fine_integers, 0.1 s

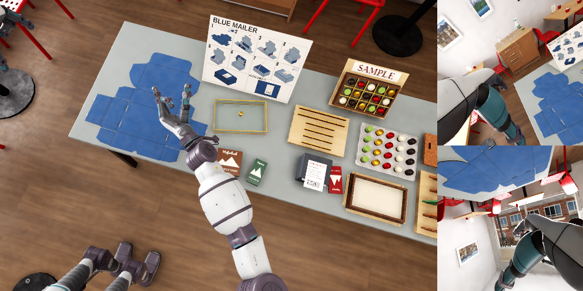R 759 -148 1125, 80 33 50, -6 87 -49, 85, tips 21 -14 152, 22 129 153, 9 54 93. L 679 245 1303, 0 0 -100, -100 0 0, 86, tips 22 14 152, 22 -130 153, 9 -54 93. Base. Camera 377 -411 1936, 29 6 -96, 29 -96 2
75937,-14784,112490,-5011,9233,-1857,8540,2142,-1386,15183,2185,12939,15260,853,5447,9311,67920,24472,130265,22208,-22187,49,8551,2154,1389,15183,2168,-12955,15253,856,-5449,9316,0,0,0

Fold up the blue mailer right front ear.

77265,-16696,104002,-2972,14109,-823,8555,2124,-1353,15192,2185,12956,15254,895,5438,9328,67912,24487,130244,22208,-22185,41,8568,2154,1365,15191,2160,-12948,15255,865,-5428,9391,-4,4,2
